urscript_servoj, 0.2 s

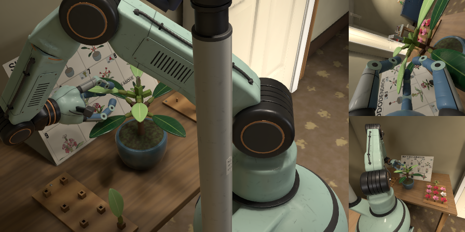R joints -34 46 100 -50 99 -12, 389 46 230, -10 -97 -22, 17 20 -96, 28, tips 0 -23 147, 19 11 146, -19 11 146. Torso joints 309. Base. Camera -371 667 1016, 49 -56 -66, -75 -66 0
servoj([-0.5904, 0.8029, 1.7438, -0.8754, 1.7218, -0.2175])
rq_move(205)
set_thumb([0.000, -0.023, 0.147])
set_index([0.019, 0.011, 0.146])
set_middle([-0.019, 0.011, 0.146])
set_torso([0.309])
set_base([0.000, 0.000, 0.0000])

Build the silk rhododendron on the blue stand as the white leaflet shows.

servoj([-0.6366, 0.8144, 1.7213, -0.8347, 1.7494, -0.2091])
rq_move(204)
set_middle([-0.018, 0.011, 0.146])
set_base([0.000, 0.000, -0.0001])
